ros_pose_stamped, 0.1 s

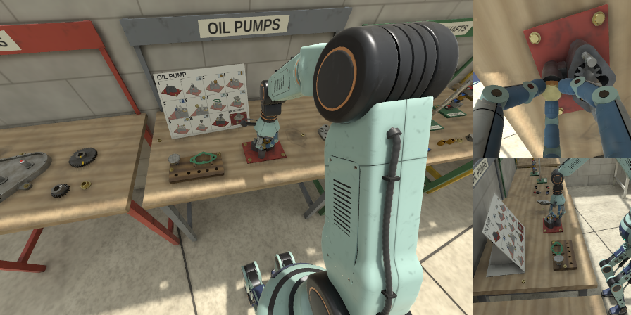R 489 -45 86, 0 0 -100, 65 -76 0, 18, tips 0 -17 146, 15 8 146, -15 8 146. Base. Camera 47 191 633, 59 -16 -79, -25 -97 0
pose: {position: {x: 0.4891, y: -0.0449, z: 0.0863}, orientation: {x: 0.939, y: 0.344, z: 0.001, w: 0.001}}
gripper: {position: 0.0181}
thumb: {thumb_x: 0.0000, thumb_y: -0.0172, thumb_z: 0.1457}
index: {index_x: 0.0146, index_y: 0.0084, index_z: 0.1460}
middle: {middle_x: -0.0149, middle_y: 0.0081, middle_z: 0.1461}
base: {forward: 0.0000, left: 0.0000, turn_left: 0.000}

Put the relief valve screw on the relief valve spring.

pose: {position: {x: 0.4891, y: -0.0449, z: 0.0855}, orientation: {x: 0.993, y: 0.116, z: 0.001, w: 0.002}}
gripper: {position: 0.0036}
thumb: {thumb_x: 0.0000, thumb_y: -0.0032, thumb_z: 0.1392}
index: {index_x: -0.0050, index_y: -0.0011, index_z: 0.1350}
middle: {middle_x: 0.0041, middle_y: -0.0029, middle_z: 0.1347}
